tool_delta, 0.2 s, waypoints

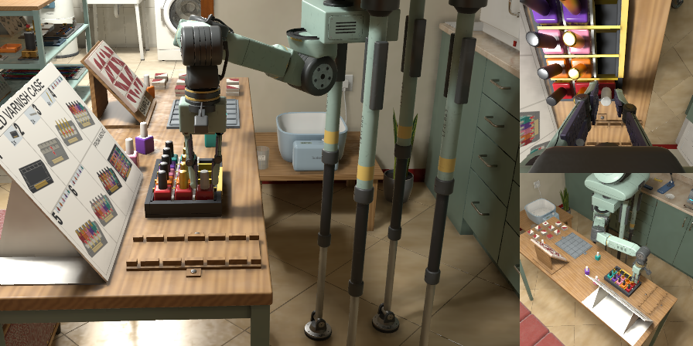R -102 484 1101, -1 100 0, 100 1 4, 26. Base. Camera 562, 0 40 92, 100 -1 0

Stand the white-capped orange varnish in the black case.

R500500498500500500502
